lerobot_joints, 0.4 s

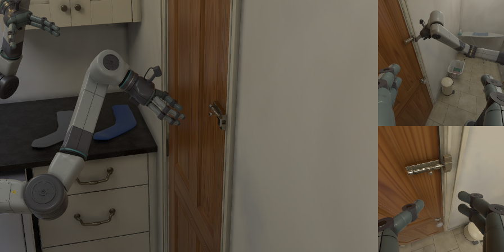R joints 84 21 -47 86 25 -100 139, 728 -223 1466, 79 -22 -58, -27 -96 0, 55, tips 0 -37 146, 12 35 147, -12 36 147. L joints 73 49 -9 108 -70 87 -101, 374 183 1581, 38 -86 -34, -92 -36 -13, 126, tips 0 75 145, 12 -74 147, -12 -74 147. Torso joints 385. Camera 316 -1763 2224, 25 86 -45, 96 -27 1
{"right_j1.pos": 83.9, "right_j2.pos": 21.1, "right_j3.pos": -47.5, "right_j4.pos": 86.1, "right_j5.pos": 25.3, "right_j6.pos": -100.5, "right_j7.pos": 139.5, "right_grip.pos": 44, "right_thumb_x.pos": 0.0, "right_thumb_y.pos": -36.8, "right_thumb_z.pos": 145.6, "right_index_x.pos": 11.5, "right_index_y.pos": 35.3, "right_index_z.pos": 146.9, "right_middle_x.pos": -11.5, "right_middle_y.pos": 35.7, "right_middle_z.pos": 146.8, "left_j1.pos": 72.8, "left_j2.pos": 49.1, "left_j3.pos": -8.5, "left_j4.pos": 108.3, "left_j5.pos": -69.9, "left_j6.pos": 87.3, "left_j7.pos": -100.8, "left_grip.pos": 100, "left_thumb_x.pos": 0.0, "left_thumb_y.pos": 75.1, "left_thumb_z.pos": 145.4, "left_index_x.pos": 11.5, "left_index_y.pos": -74.1, "left_index_z.pos": 146.5, "left_middle_x.pos": -11.5, "left_middle_y.pos": -74.1, "left_middle_z.pos": 146.5, "t1.pos": 384.6}

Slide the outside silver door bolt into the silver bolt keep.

{"right_j1.pos": 82.1, "right_j2.pos": 23.6, "right_j3.pos": -43.9, "right_j4.pos": 95.4, "right_j5.pos": 26.9, "right_j6.pos": -105.0, "right_j7.pos": 137.9, "right_grip.pos": 44, "right_thumb_x.pos": 0.0, "right_thumb_y.pos": -36.9, "right_thumb_z.pos": 145.8, "right_index_x.pos": 11.5, "right_index_y.pos": 35.0, "right_index_z.pos": 146.9, "right_middle_x.pos": -11.5, "right_middle_y.pos": 36.1, "right_middle_z.pos": 146.8, "left_j1.pos": 72.8, "left_j2.pos": 49.0, "left_j3.pos": -8.6, "left_j4.pos": 108.2, "left_j5.pos": -69.9, "left_j6.pos": 87.3, "left_j7.pos": -100.9, "left_grip.pos": 100, "left_thumb_x.pos": 0.0, "left_thumb_y.pos": 75.2, "left_thumb_z.pos": 145.4, "left_index_x.pos": 11.5, "left_index_y.pos": -74.1, "left_index_z.pos": 146.5, "left_middle_x.pos": -11.5, "left_middle_y.pos": -74.1, "left_middle_z.pos": 146.5, "t1.pos": 384.6}
